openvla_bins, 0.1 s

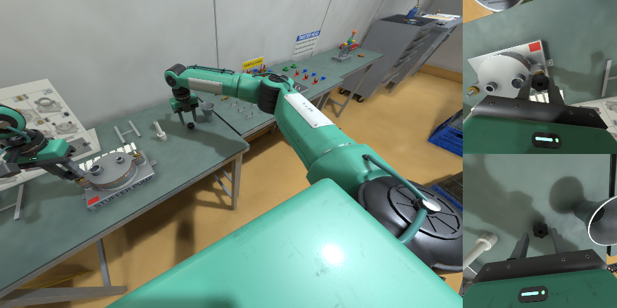R -204 -161 743, 0 64 77, 89 -35 29, 48. L -491 61 475, 0 64 77, -98 17 -14, 32. Base. Camera 522, 0 -64 -77

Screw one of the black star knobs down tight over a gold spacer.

128 128 128 128 128 128 111 128 128 128 128 140 143 0 128 128 128
